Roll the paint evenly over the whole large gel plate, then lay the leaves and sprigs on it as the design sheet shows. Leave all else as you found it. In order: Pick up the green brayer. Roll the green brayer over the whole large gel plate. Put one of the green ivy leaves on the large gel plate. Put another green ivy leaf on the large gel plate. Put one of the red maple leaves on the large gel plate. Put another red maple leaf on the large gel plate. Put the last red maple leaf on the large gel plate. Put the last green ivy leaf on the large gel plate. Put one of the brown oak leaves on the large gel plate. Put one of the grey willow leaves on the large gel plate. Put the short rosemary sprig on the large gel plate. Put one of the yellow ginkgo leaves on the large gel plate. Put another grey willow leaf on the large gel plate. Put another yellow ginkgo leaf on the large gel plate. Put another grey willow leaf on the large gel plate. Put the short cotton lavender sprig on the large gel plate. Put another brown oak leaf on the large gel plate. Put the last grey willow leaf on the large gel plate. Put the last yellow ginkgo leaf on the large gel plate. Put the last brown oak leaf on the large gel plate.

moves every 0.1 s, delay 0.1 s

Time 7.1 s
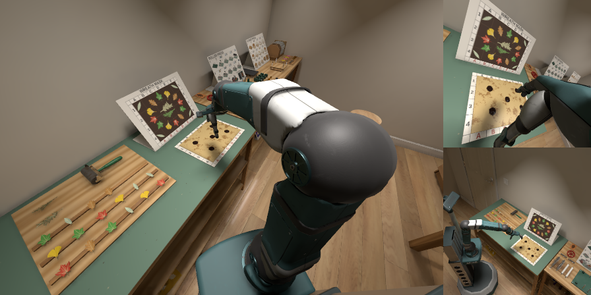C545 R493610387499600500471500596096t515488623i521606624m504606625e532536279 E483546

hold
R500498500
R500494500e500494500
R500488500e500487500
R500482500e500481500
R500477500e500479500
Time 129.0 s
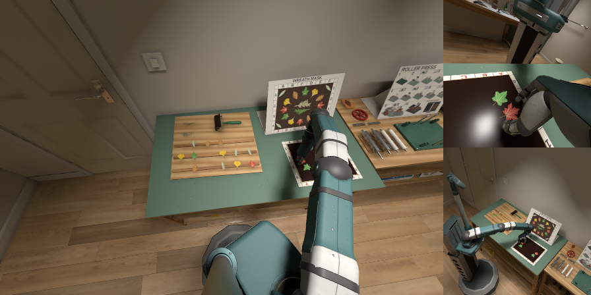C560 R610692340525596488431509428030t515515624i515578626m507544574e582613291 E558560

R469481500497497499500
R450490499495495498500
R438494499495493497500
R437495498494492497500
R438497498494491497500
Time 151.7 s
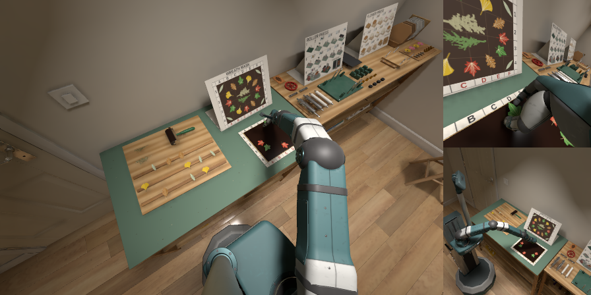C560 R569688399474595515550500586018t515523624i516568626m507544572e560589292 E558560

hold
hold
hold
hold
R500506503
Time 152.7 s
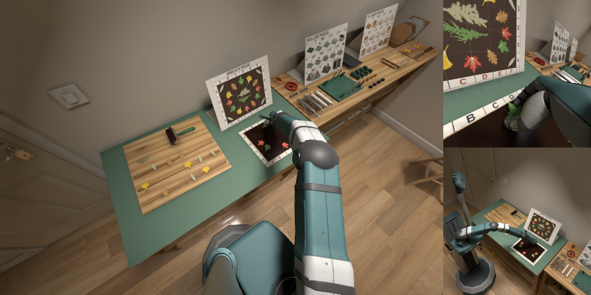C560 R570692401474596515549500587018t515523624i516568626m507544572e561594294 E558560

R500500500t500497500i500504500
Rt500495500i500505500
Rt500496500i500506500
Rt500499500m500500501
Ri500502499m500500502
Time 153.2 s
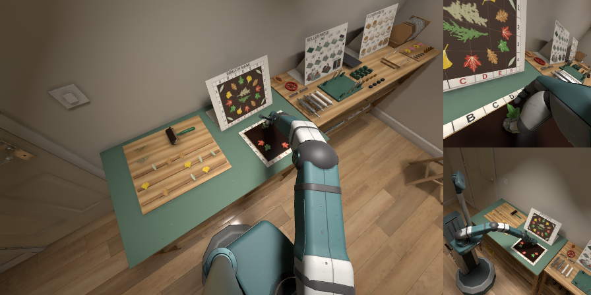C560 R570693401474596515550500587026t515518624i515575626m507544572e561595294 E558560

hold
Ri500499500
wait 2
R495488500500499500500t500497500i500502500
R486478501499497499500
R465477503499492498500
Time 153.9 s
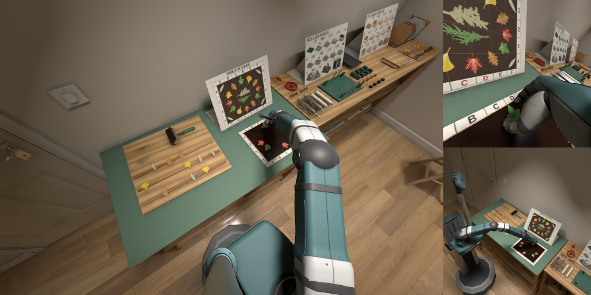C560 R568690401474596514549500587027t515518624i515576626m507544574e561594293 E558560

R447487504498488497500
R447494505498488497500
R460499504499491497500
R478500502500495499500
R491500500500498500500
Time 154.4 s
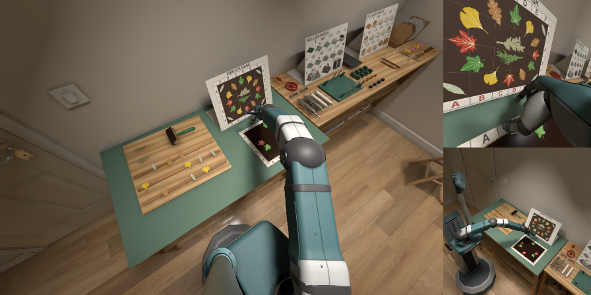C560 R546685403477597508532500595029t515516624i515577626m507544574e551592294 E558560

hold
hold
hold
B495500500
B487500500
B477500499
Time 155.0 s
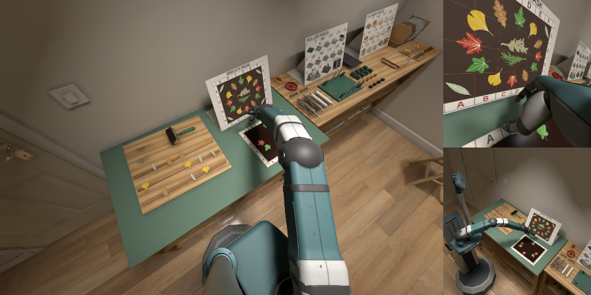C560 R545685403477597507532500595029t515516624i515577626m507544574e550591293 E558560

B468500499
B459500500
B451500500
B444500499
B438500499
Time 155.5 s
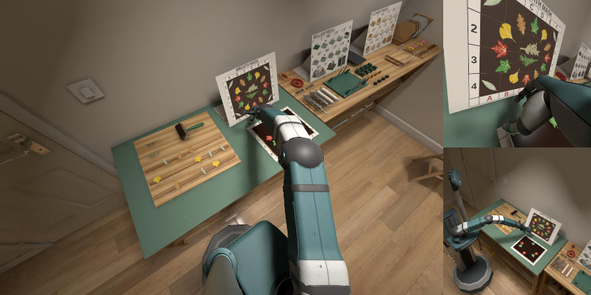C560 R545685403477597507532500595029t515516624i515577626m507544574e548591292 E558560

B434500499
B431500499
B429500499
B428500498
B429500498
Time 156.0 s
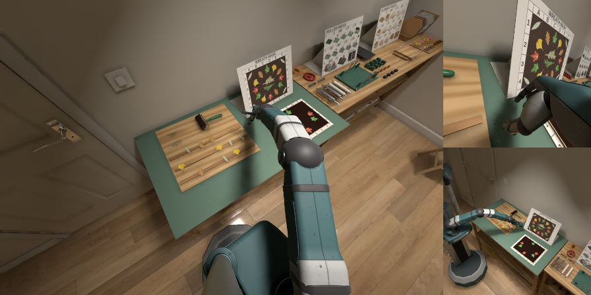C560 R546685403477597507532500595029t515516624i515577626m507544574e550591294 E558560

B431500499
B435500499
B440500499
B446500499
B454500499
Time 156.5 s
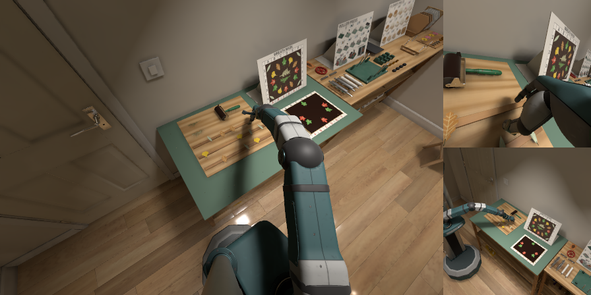C560 R546685403477597508532500595029t515516624i515577626m507544574e551591294 E558560

B462500499
B470500500
B479500500
B489500500
hold
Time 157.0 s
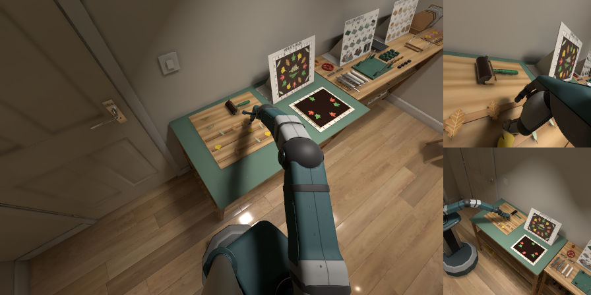C560 R546685403477597508532500595029t515516624i515577626m507544574e551591294 E558560

hold
hold
hold
R489503504500499500500
R480508507500498501500
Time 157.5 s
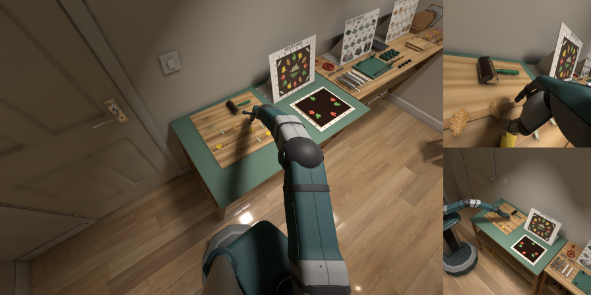C560 R546685403477597508532500595029t515516624i515577626m507544574e551591294 E558560

R480516507500498501500
R488519504
R494517502501499500500
R498512501t500506500i500495500
R500507500
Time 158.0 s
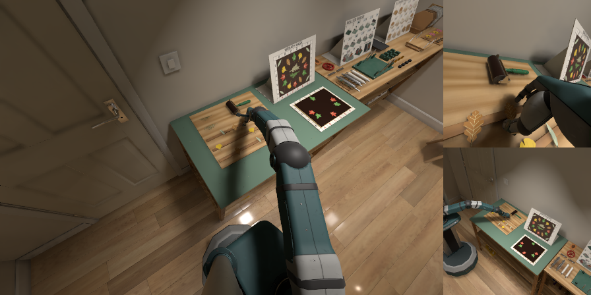C560 R538692406476597507529500596029t515516624i515577626m507544574e547600296 E558560

Ri500495500
Rt500504500i500495500
Rt500504500i500495500
Ri500494500
Rt500504500i500494500
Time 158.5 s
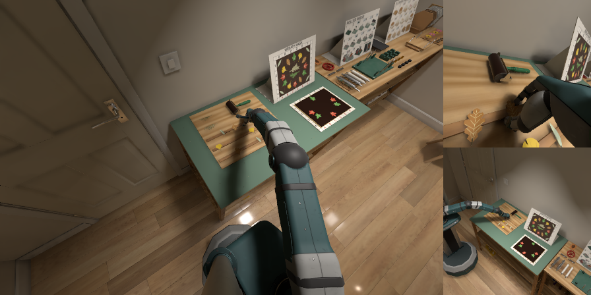C560 R538694406476597507529500596017t515524624i516569626m507544574e547602296 E558560

Rt500501500i500498500
Ri500499499m499500499
hold
Rm500500498
hold
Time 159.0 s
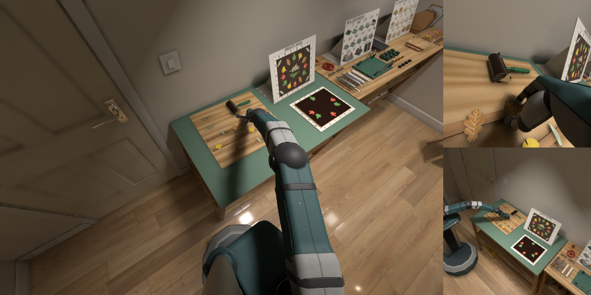C560 R538694406476597507529500596017t515524625i515567625m506544573e547601296 E558560

hold
R500490499
R502481495500498498500
R510478482499492492500
R519482469498485486500
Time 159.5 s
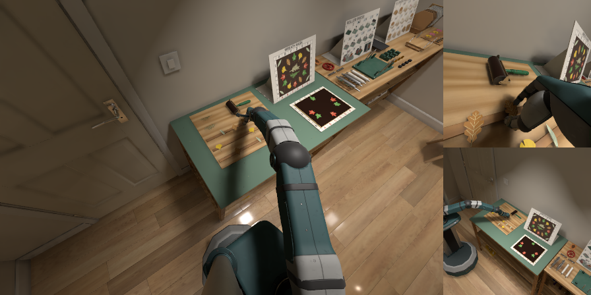C560 R539690405477597507528499596017t515524625i515568625m507544572e547598295 E558560

R524490461498482483500
R524498459498481483500
R520503466497484486500
R515503475497488490500
R508503487498493494500
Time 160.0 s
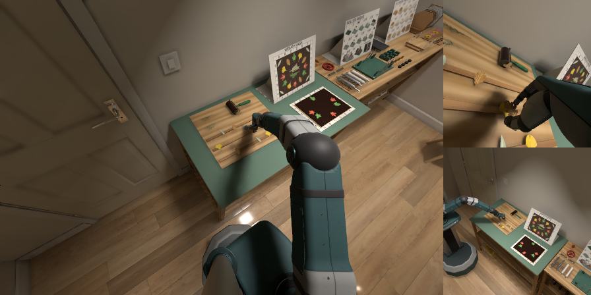C560 R550686387502600502499498600017t515524625i515568625m507544572e551579289 E558560

R503501495
hold
hold
hold
B504500500
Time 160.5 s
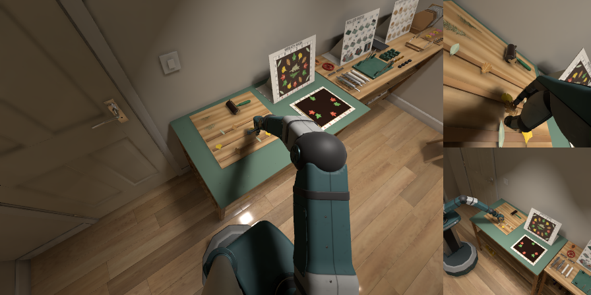C560 R552687384508600500493500600017t515524625i515568625m507544572e552577288 E558560

B512500500
B521500500
B530500500
B538500501
B546500501
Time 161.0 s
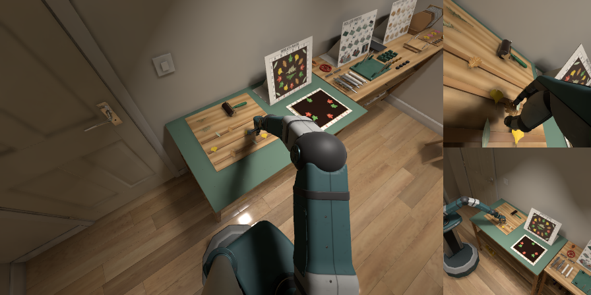C560 R552687384508600500493500600017t515524625i515568625m507544572e550577287 E558560

B552500501
B558500501
B563500502
B568500502
B570500502
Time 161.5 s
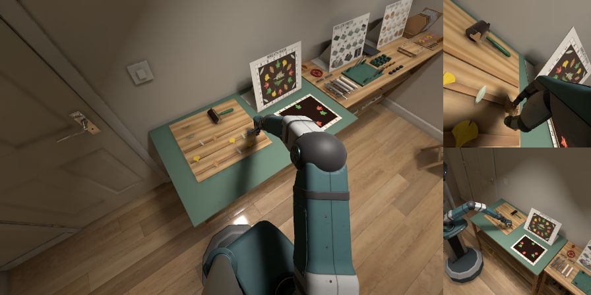C560 R552687384508600500493500600017t515524625i515568625m507544572e549577286 E558560

B572500501
B573500501
B572500501
B571500502
B568500502
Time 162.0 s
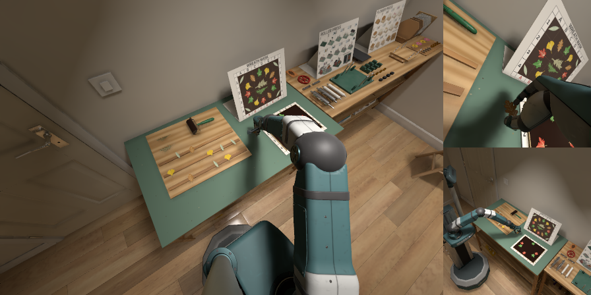C560 R552687384508600500493500600017t515524625i515568625m507544572e548577286 E558560

B564500501
B559500501
B554500501
B547500501
B539500501
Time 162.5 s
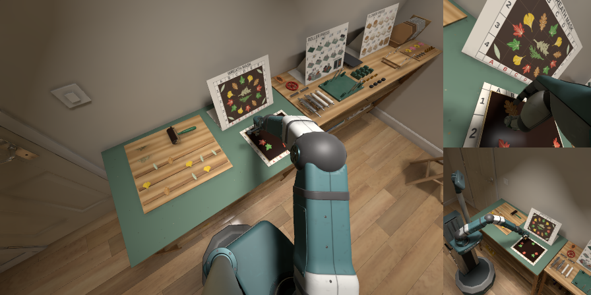C560 R552687384507600500493500600017t515524625i515568625m507544572e551577287 E558560

B531500501
B523500501
B514500500
hold
hold
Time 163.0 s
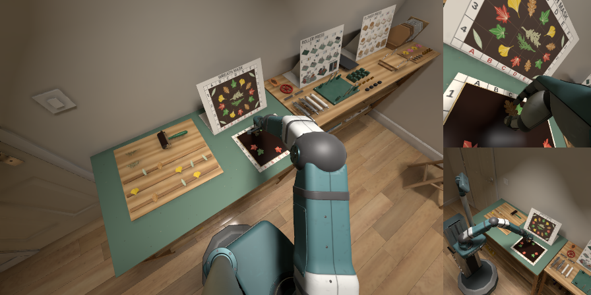C560 R552687384507600500493500600017t515524625i515568625m507544572e551577287 E558560

R499500499 B500500500
R497506500
R495513500500501501500
R495514500
R497510500
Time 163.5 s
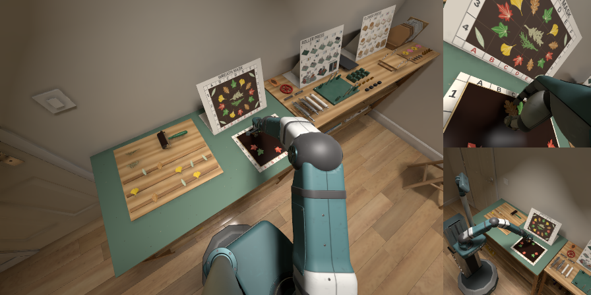C560 R551691384507600500494500600017t515524625i515568625m507544572e551579289 E558560

R499506499t500501500i500499500
Rt500499500i500501500
R500500500t500496500i500504500
Rt500495500i500505500
Ri500505500
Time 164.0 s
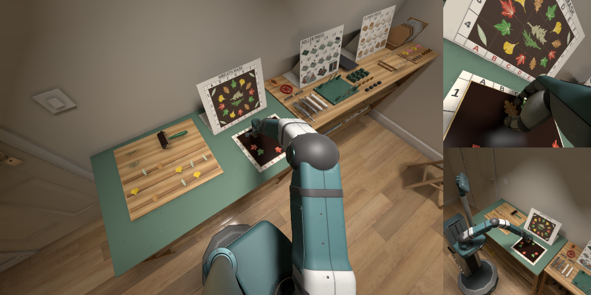C560 R550692384506600500494500600022t515521625i515571625m507544572e551580290 E558560

Rt500499500m500500501
Rm500500502
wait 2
R500492500
R500485500
R500488499
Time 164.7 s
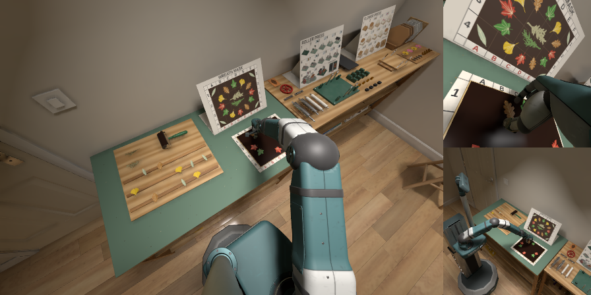C560 R550690384506600500494500600024t515519625i515574625m507544574e551579288 E558560

R500495499500500500500
hold
hold
hold
Rt500497500i499505501
Rt500487501i499515501
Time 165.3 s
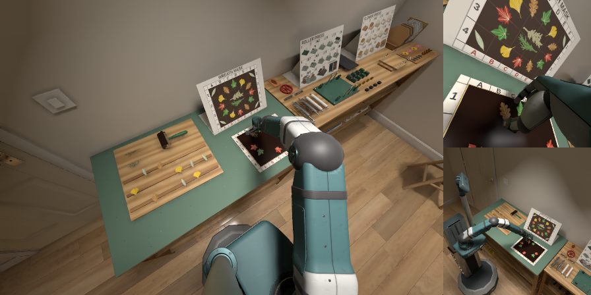C560 R550688384506600500494500600025t515519625i515575626m507544574e551578288 E558560

Rt500478501i500525500
Rt500474499i500525498
Rt500480497i501517497
hold
hold
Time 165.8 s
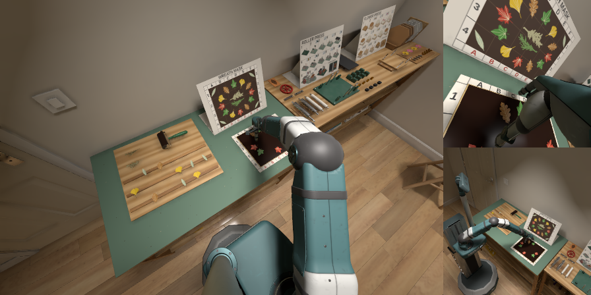C560 R550688384506600500494500600068t515491624i515604624m507544574e551578288 E558560

hold
R502499503500503502500t500510501i500494501
R503497506500506504500t500503501i500498501
R504498508500508505500t500498499i500502499
R504499507500507505500
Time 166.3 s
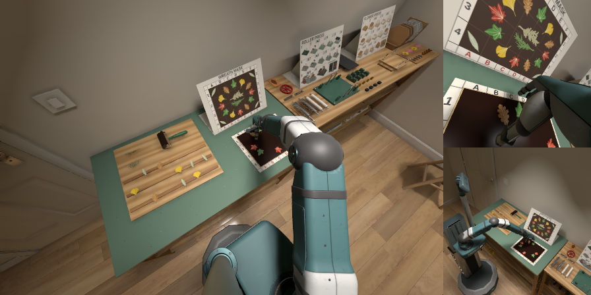C560 R551687385503600500499500600065t515493624i515602625m507544574e551578288 E558560

R503500504500505503500t500496499
Ri500501500
hold
hold
hold
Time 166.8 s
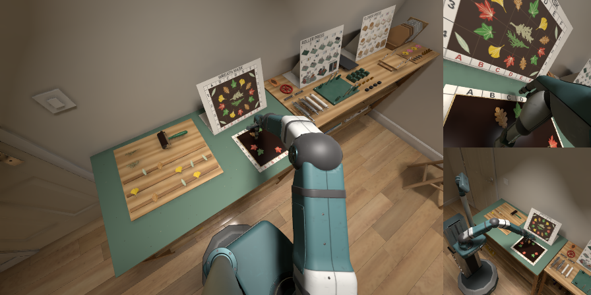C560 R552688387499600500505500600072t515488623i515606624m507544574e552580289 E558560

hold
B494500500
B484500500
B473500499
B462500499
B453500499
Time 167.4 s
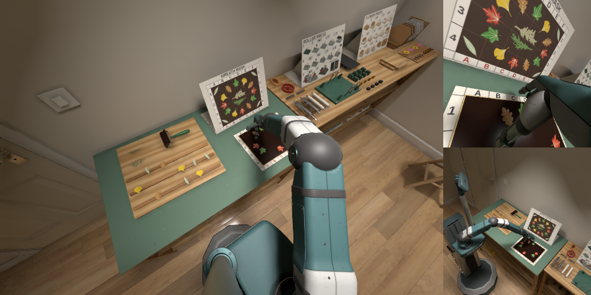C560 R551688387499600500505500600072t515488623i515606624m507544574e552580289 E558560

B445500499
B438500498
B434500498
B432500498
B432500499
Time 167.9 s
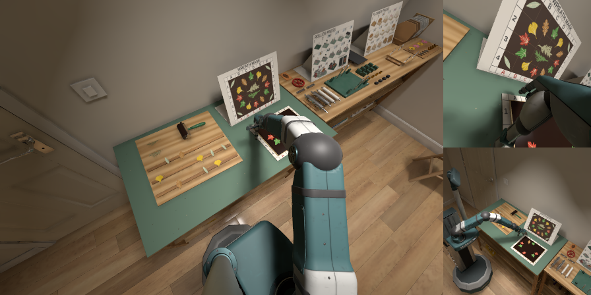C560 R552687387499600500505500600072t515488623i515606624m507544574e552580289 E558560

B433500499
B437500499
B443500498
B450500498
B459500499
